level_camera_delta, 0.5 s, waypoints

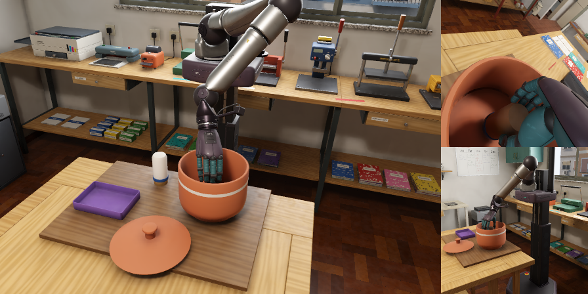R 4 575 855, 1 100 0, 15 0 -99, 54, tips 15 12 124, 21 81 125, 4 82 125, -12 82 122, -28 84 110. Base. Camera 717, 2 49 87, 100 -4 0

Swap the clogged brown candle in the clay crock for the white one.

R498500497501640501499t500500500i500500500m500500500r500500500l500500500 B500500500
